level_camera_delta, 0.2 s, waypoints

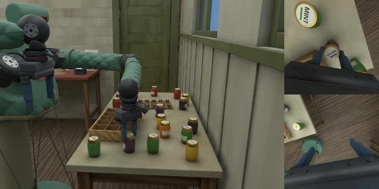R -313 213 727, 0 100 0, -14 0 -99, 110. L -55 448 987, 0 100 0, -73 0 -68, 46. Base. Camera 526, 0 26 97, 100 0 0

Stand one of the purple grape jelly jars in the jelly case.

R500500500500500500500 L500485500501499500490 B500500500
